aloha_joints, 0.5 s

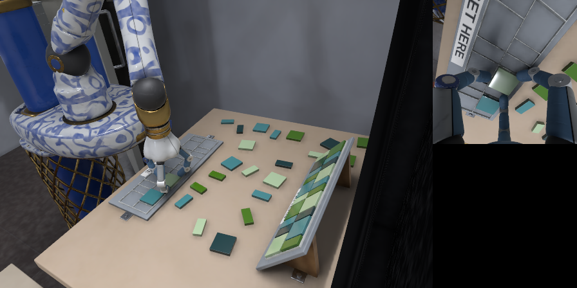R joints -16 36 -27 131 41 25 -46, 383 -46 17, -5 1 -100, 100 0 -5, 51, tips 0 -34 137, 29 14 138, -31 15 139. Torso joints 595. Base. Camera 865 -470 523, -50 67 -55, 84 53 -12
[-0.275, 0.633, -0.472, 2.284, 0.723, 0.428, -0.802, 0.36, 0.000, -0.034, 0.137, 0.029, 0.014, 0.138, -0.031, 0.015, 0.139, 0.595, 0.000, 0.000, 0.000]

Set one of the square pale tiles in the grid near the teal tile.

[-0.293, 0.626, -0.489, 2.283, 0.708, 0.442, -0.784, 0.39, 0.000, -0.033, 0.137, 0.036, 0.019, 0.142, -0.028, 0.014, 0.135, 0.595, 0.000, 0.000, 0.000]
